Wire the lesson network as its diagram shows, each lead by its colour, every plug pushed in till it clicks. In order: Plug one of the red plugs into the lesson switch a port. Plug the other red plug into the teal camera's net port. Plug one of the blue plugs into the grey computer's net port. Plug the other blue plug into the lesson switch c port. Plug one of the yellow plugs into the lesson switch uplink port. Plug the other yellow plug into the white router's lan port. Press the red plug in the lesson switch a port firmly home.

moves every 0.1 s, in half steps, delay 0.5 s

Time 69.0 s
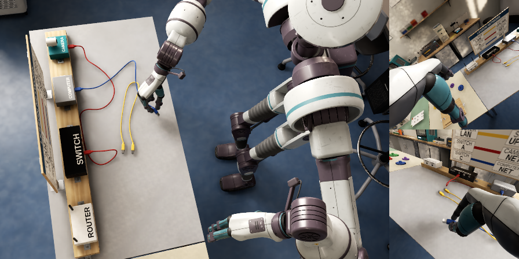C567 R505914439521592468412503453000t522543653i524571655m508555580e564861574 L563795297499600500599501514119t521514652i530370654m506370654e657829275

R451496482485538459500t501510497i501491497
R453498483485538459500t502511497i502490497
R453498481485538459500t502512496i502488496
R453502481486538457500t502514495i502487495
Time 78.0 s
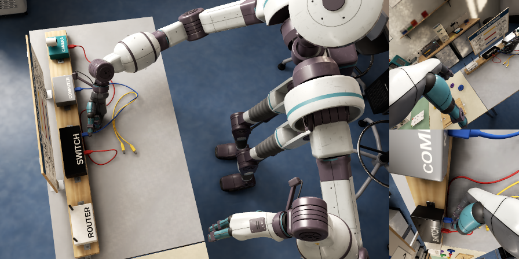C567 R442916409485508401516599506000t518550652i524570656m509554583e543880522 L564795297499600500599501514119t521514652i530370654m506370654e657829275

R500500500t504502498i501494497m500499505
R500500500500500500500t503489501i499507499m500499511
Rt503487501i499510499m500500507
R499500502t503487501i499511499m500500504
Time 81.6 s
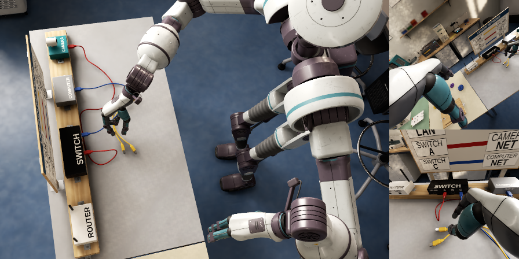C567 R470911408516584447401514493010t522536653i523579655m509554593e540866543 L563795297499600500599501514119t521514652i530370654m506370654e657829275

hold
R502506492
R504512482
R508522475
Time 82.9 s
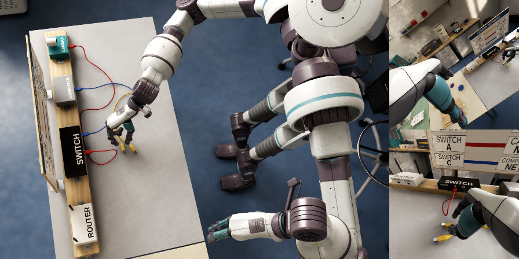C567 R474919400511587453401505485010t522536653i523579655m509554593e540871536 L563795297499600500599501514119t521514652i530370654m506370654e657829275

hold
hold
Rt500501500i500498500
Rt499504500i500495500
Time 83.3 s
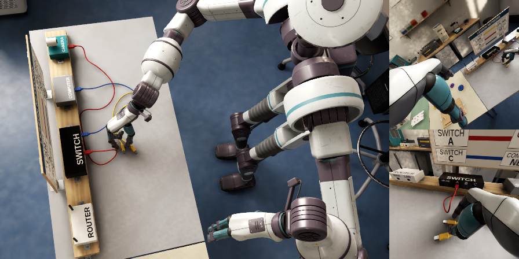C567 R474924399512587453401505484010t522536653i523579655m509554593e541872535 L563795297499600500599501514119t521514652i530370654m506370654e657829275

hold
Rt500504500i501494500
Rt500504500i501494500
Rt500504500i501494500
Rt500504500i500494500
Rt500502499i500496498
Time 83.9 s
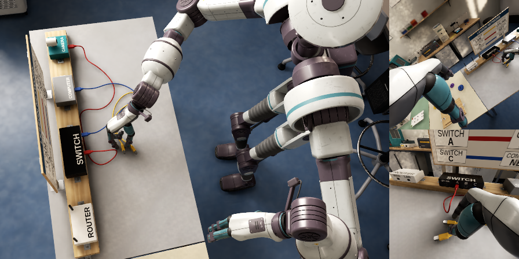C567 R474924399511587453401504484008t522538653i524578655m509554593e541872535 L563795297499600500599501514119t521514652i530370654m506370654e657829275

Rt501508497i502490496m500500497
Rt502514495i503485494m500499496
Rt501515495
R500498500m500500496
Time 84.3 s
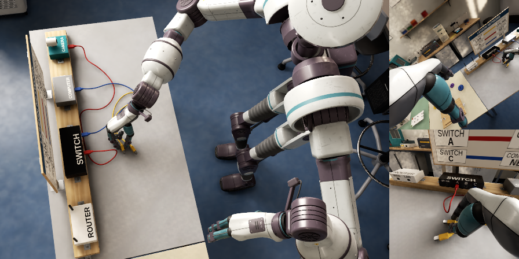C567 R474924399511587453401504484001t521542653i524572656m509554593e541872535 L563795297499600500599501514119t521514652i530370654m506370654e657829275

R500490500t501514496i502486495m500500496
R500478500t501511497i501488496m500500496
R500470500t501507498i501492497m500500496
R500466500t501505499i501494498m500500496
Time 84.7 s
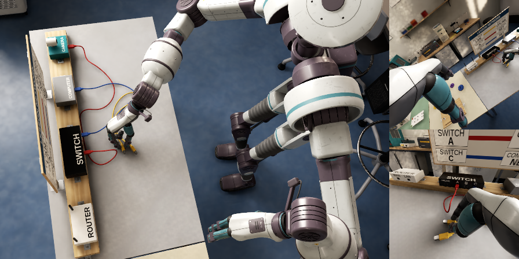C567 R474924399512587453401505484000t522542653i525570655m509554591e541872535 L563795297499600500599501514119t521514652i530370654m506370654e657829275

R500466500m500500496
R500478500m500500497
R500492500m500501498
hold
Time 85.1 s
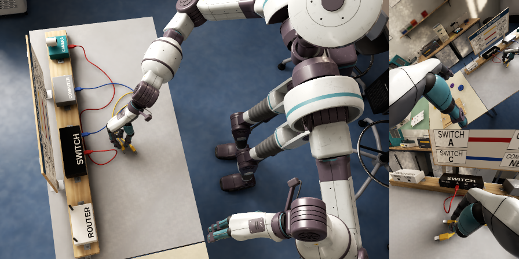C567 R474922399512587453401505484000t521543653i525570655m509554586e541872535 L563795297499600500599501514119t521514652i530370654m506370654e657829275

Rm500502498
R500496500e495494502
R498478499497504496500e490488502
R496458498496508491500
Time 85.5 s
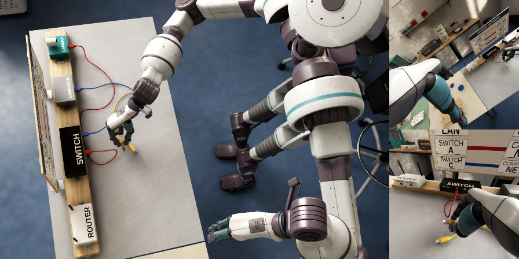C567 R474915399512587453401505484000t521542653i525570655m509554581e539870536 L563795297499600500599501514119t521514652i530370654m506370654e657829275

R492458494490516479500
R487470489484524470500
R484484488479532461500t501507498
R483490489477534457500t501509497i501492497
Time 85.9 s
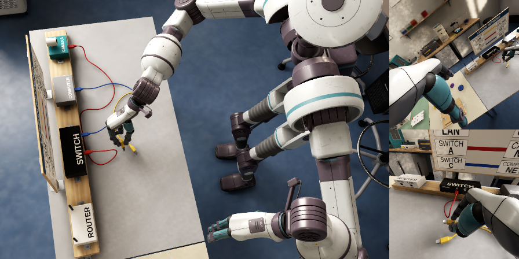C567 R474914399512587453401505484000t521542653i525570655m509556579e539870536 L563795297499600500599501514119t521514652i530370654m506370654e657829275

R484496488477536457500t501510497i501490497
R484500488477536457500t501511497i501488496e510522476
R485502486476536459500t502513496i502487495
R487504487476536459500t502514496i503485495
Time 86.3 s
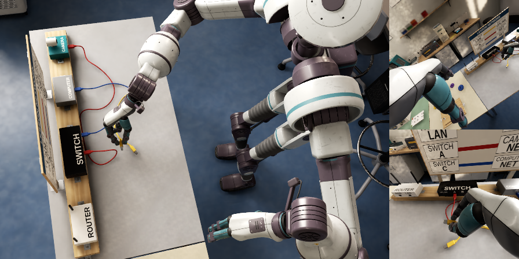C567 R473906397519580443402521497000t521542653i525570655m509556579e537869534 L563795297499600500599501514119t521514652i530370654m506370654e657829275

R487506487477536457500
R487506485477534457500i502486495
R487508485477534457500
R490508484477536457500e521528472
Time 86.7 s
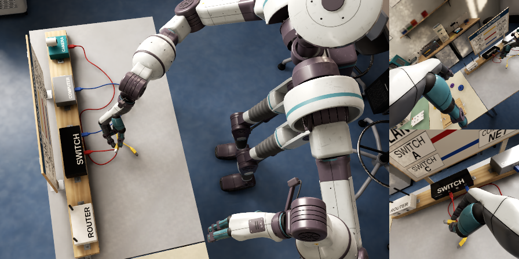C567 R469905394524561424416552515000t521543653i524570655m509556579e539874529 L563795297499600500599501514119t521514652i530370654m506370654e657829275

R489508486477536457500e521526472
R488510483477536457500e524528470
R487512482476536459500
R487514482476536459500
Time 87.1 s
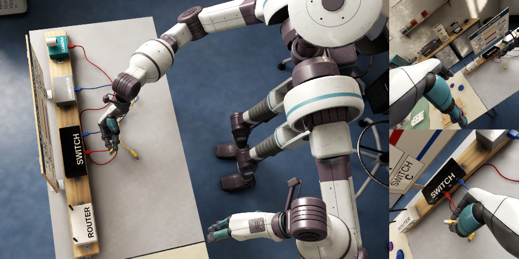C567 R466905390518539410442578522000t521543653i525570655m509556579e543880523 L563795297499600500599501514119t521514652i530370654m506370654e657829275

R485516481476534459500
R483520480478532460500
R478526480481528466500i503485495
R475532483485524472500
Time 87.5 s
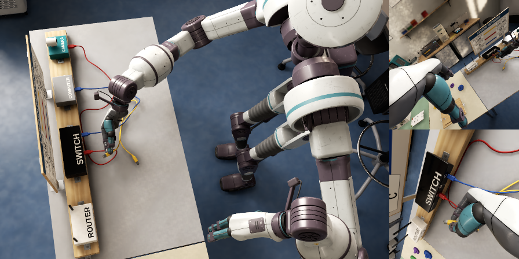C567 R463906386502519402475595518000t521543653i524570655m509556579e548886517 L563795297499600500599501514119t521514652i530370654m506370654e657829275

R474536489492514485500
R478536491496506494500
R484522496t501512496i501487495
Rt501511497i501488496
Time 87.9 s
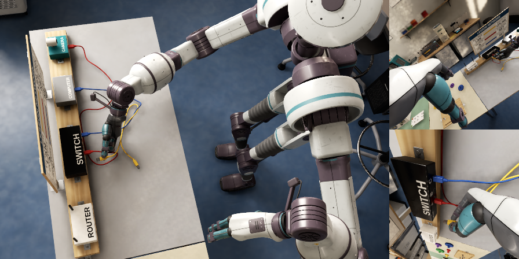C567 R459909382482505402508600503000t521543653i524570655m509556579e553892508 L563795297499600500599501514119t521514652i530370654m506370654e657829275

Rt501513496i501487495
Rt502515496i503486495
R501502498i503485495
R496502494504500496500
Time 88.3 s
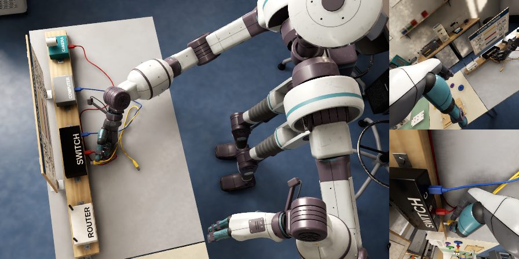C567 R453916380473501404518598496000t521543653i525569655m509556578e555894501 L563795297499600500599501514119t521514652i530370654m506370654e657829275

R492502489507502495500t502516495
R487500489506502496500
R487502494t502512497i501489496
R488500496t501508498i500493497
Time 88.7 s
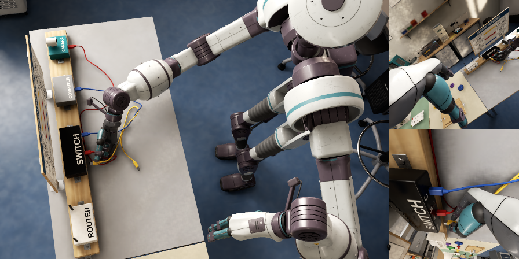C567 R453916380473502404518598497000t521543653i525569655m509556578e555894500 L563795297499600500599501514119t521514652i530370654m506370654e657829275

R491500496
R493500496i501492498
R493500496t501511497i501490497
R493500496t502512497i502488496
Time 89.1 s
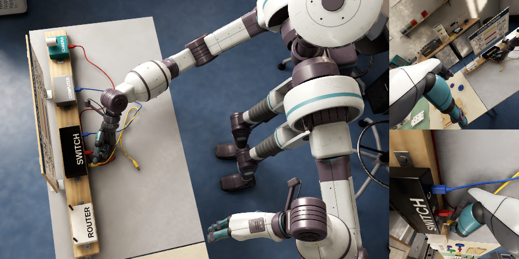C567 R451917378472506404520598500000t521543653i526569655m509556578e552892498 L563795297499600500599501514119t521514652i530370654m506370654e657829275

R491498496t502514496i502486495
R491498496t503515496i503485495
R491498496t503516495i503484494
R489498495
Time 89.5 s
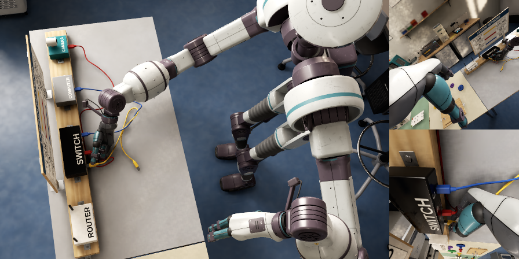C567 R450917378472506404520598501000t521542653i524570655m509556578e551891497 L563795297499600500599501514119t521514652i530370654m506370654e657829275

R489498495
R491500496
hold
hold
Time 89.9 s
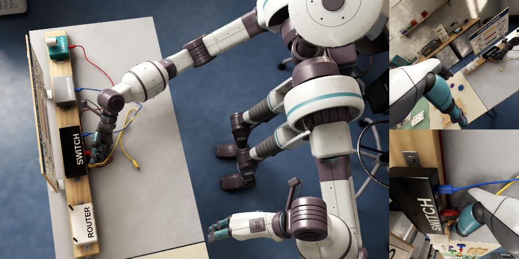C567 R449917378472506404521598501000t520543653i525570655m509556578e550891496 L564795297499600500599501514119t521514652i530370654m506370654e657829275

hold
R499500497500500500500
R503502499t503510497i502489496m500500502
R503502499500500500500t502502499i500499498m500500507e498498508
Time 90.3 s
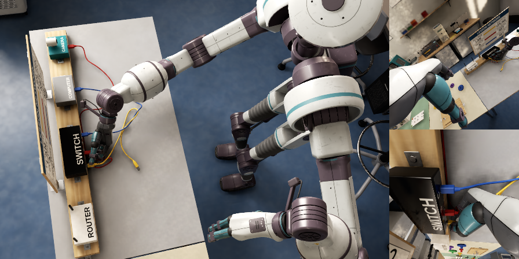C567 R448916377472507404521598501000t520544653i525570655m509556578e549890496 L563795297499600500599501514119t521514652i530370654m506370654e657829275

R503502499t501496500i499507499m500497511
R510500498t501496500i498508500m500499511
R517502497t500496500i498509500m500500511
R519502498497498501500t500498500i498508501m500501506
R517502497i499507501m499501505
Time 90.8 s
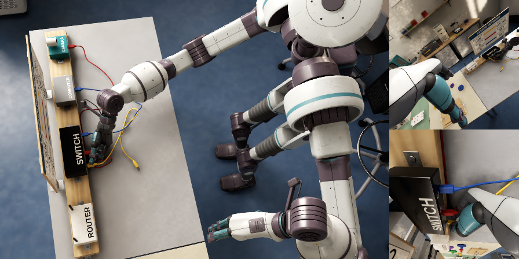C567 R448917377472507404521598501000t521543653i525570655m509556579e550890496 L563795297499600500599501514119t521514652i530370654m506370654e657829275

Ri499507501
Ri499506501
Ri499506501
Rm501500500
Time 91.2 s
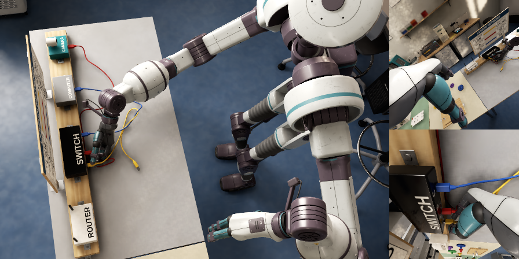C567 R450916377472507404521598501006t521539653i524575654m509554593e550890498 L563795297499600500599501514119t521514652i530370654m506370654e657829275

Rm501500499
hold
Rt500501500i499504501m500500498
Rm500500498
Rm500500498
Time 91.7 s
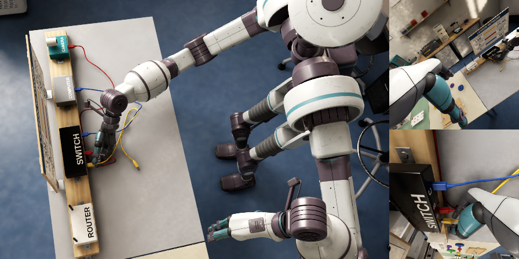C567 R452916377473506404520598501008t521538653i524578655m508555596e551891498 L563795297499600500599501514119t521514652i530370654m506370654e657829275

Rm500500498
R503504499t500502500i500497500m500500499
R504504502t500504500i500495500
Ri501495500
Rt500504500i501495500
R500502500t500503500i501495500
Rt500503500i501495500
Rt500499500i501495500
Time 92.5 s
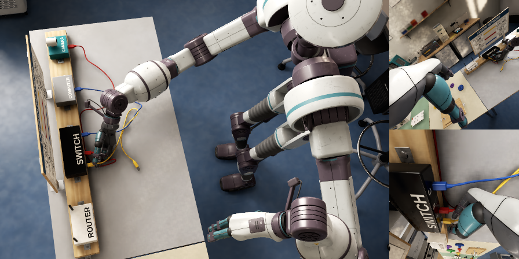C567 R452916377473506404520598501005t521540653i524576655m509554592e551891498 L563795297499600500599501514119t521514652i530370654m506370654e657829275

R497500496t500505499i500494498
R494498495t501515495i502485494m500500497
R491498496t503524492i504477490m500500496
R488498496t504528490i505473488
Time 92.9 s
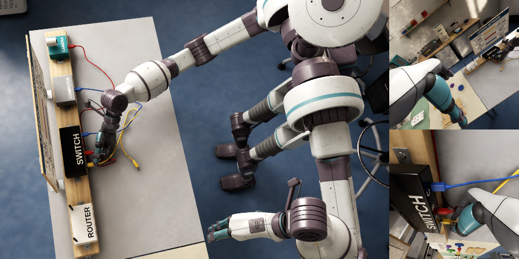C567 R452916377473506404521598500000t521544653i525570655m509554592e552892499 L563795297499600500599501514119t521514652i530370654m506370654e657829275

R484498496t505530488i506470486m500500496
R484498496t506531487i507467484m500500496
R482498496i507466483m500500496
Rm500500496
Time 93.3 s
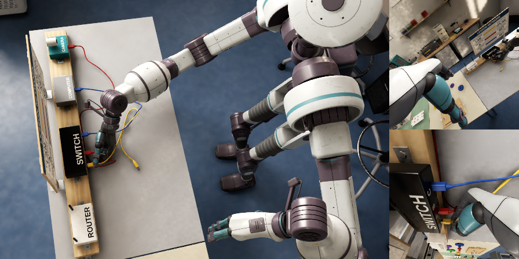C567 R452916377473506404521598500000t520545653i525568655m509554592e551891498 L563795297499600500599501514119t521514652i530370654m506370654e657829275

R484496496m500500496
hold
Rm500501497
hold
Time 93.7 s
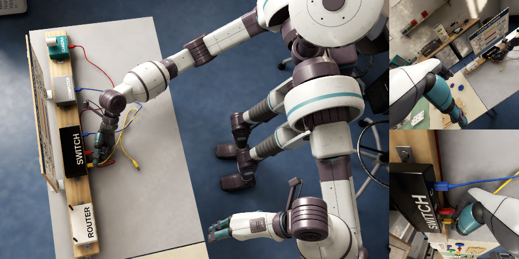C567 R451916377473506404521598500000t519548652i524569655m509554586e550891497 L564795297499600500599501514119t521514652i530370654m506370654e658829275

R495498497500500500500t506527489i506469486
R498500499t505512495i503485493m500500502
R501502498t503495500i500503499m500499509
R503502499t502489501i499510500m500497509
Rt502488501i498511500m500500509
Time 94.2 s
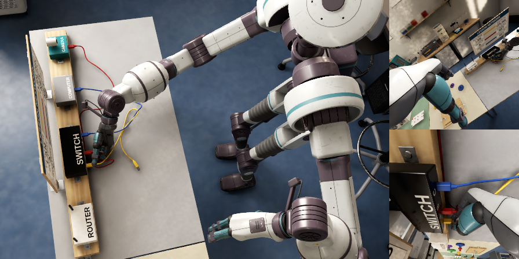C567 R450916377473506404521598500000t519548652i524569655m509555580e550890497 L564795297499600500599501514119t521514652i530370654m506370654e657829275

Rt501490501i498511500m500501506
R502504501t501497500i499508500m500500503
R504504504t500501500i499507500m500500502
R509504513501500498500i499505501
